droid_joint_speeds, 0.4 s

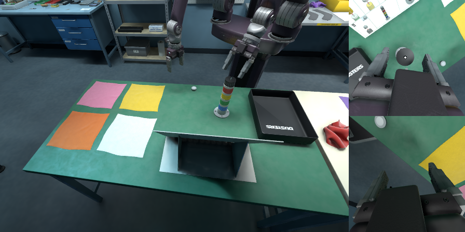R joints 5 34 24 99 0 22 -96, 443 -219 963, 1 0 -100, 100 1 1, 94. L joints -7 11 16 133 0 -10 0, 430 146 1083, 50 -6 -86, -12 -99 0, 77. Torso joints 813. Base. Camera 1045 413 1503, -44 -49 -76, -71 70 -4

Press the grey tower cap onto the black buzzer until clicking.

[0.00, 0.00, 0.00, 0.00, 0.00, 0.00, 0.00, 0.00, 0.08, 0.02, -0.10, -0.15, -0.25, 0.60, 0.01, 0.18, 0.000, 0.000, 0.000, 0.000]
